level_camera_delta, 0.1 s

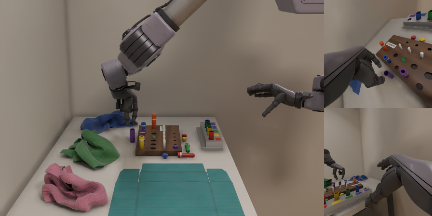R 360 401 1618, -89 44 -6, -36 -62 70, 96, tips 15 -12 123, 26 105 124, 5 106 125, -16 106 122, -40 102 103. L -116 450 1536, 0 100 0, -28 0 -96, 15, tips 15 -26 125, 22 -68 126, 5 -43 74, -11 -40 66, -27 -38 59. Base. Camera 533, 0 25 97, 100 0 0

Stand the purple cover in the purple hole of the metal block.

R500500500t500500500i500500500r500500500 L502505501500500500501t500500500i500500500m500500500r500500499l500500499
